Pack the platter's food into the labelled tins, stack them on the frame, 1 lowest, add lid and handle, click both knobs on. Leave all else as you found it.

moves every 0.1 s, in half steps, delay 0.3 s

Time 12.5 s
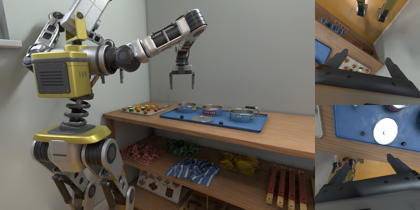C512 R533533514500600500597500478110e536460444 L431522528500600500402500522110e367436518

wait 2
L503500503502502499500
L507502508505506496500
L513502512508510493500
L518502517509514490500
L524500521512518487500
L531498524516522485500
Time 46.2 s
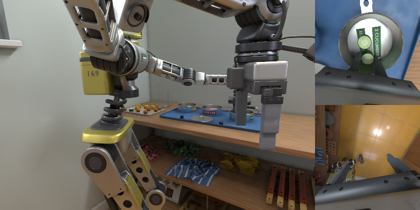C512 R541533331500600500490500401110e472460319 L614580508500600500561500421033e543517518

L500498500500500500507
L500492500
L500470500
L498444501
L493422503
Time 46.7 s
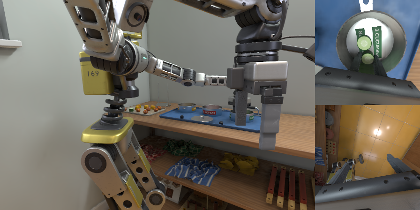C512 R541533331500600500490500401110e472460319 L614580508500600500561500421040e543517518

L482414509
L452440526497498503500
L422474541494498507500
L406498549495498509500
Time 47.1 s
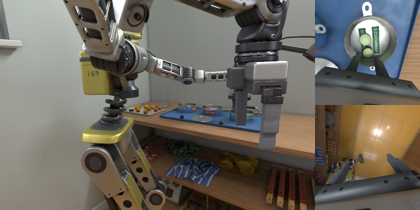C512 R541533331500600500490500401110e472460319 L613566509500600500561500421040e542514525

L403506548493498509500
L403510548492500507500
L403512548492500507500
L403510548493498509500
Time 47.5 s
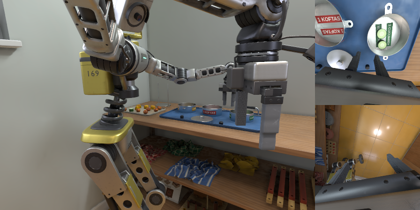C512 R541533331500600500490500401110e472460319 L596561518496600497562500422040e528517544

L403510548495498509500
L403510548494498507500
L404510550492498507500
L404508550492498507500
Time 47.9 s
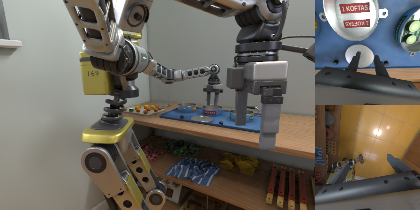C512 R541533331500600500490500401110e472460319 L575563528491599492563499422040e510515559

L405506547494500507500
L405506547495500509500
L403506548493498509500
L404506550494498507500
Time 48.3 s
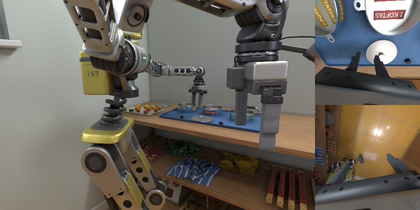C512 R541533331500600500490500401110e472460319 L553565539487598487564498423040e491497570

L406504549494498507500
L406504549494498507500
L406504549494498507500
L404504550494500507500
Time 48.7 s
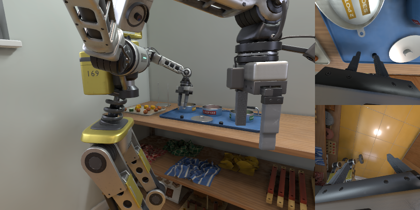C512 R541533331500600500490500401110e472460319 L532566550481597483565499424040e481472569

L404504550495500509500
L406504549495500509500e468480489
L406504549494498507500
L403504548494498507500
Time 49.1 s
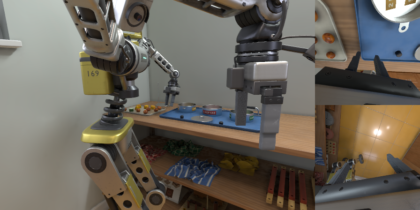C512 R541533331500600500490500401110e472460319 L510567561477595478566498425040e474461565

L403504548497500508503
L406502549497500508500
L406502549495500509500
L405504547494500507500
